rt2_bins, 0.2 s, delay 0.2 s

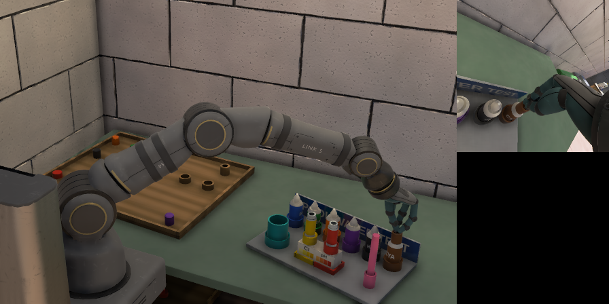R 441 -511 974, 1 -1 -100, 63 -78 2, 0, tips 12 38 104, 19 41 105, 5 43 104. Base. Camera -744 -634 1692, 82 36 -44, 41 -91 2

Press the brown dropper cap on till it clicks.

0 128 127 133 128 128 128 255 128 128 128 128 128 128 128 128 128 128 128 128
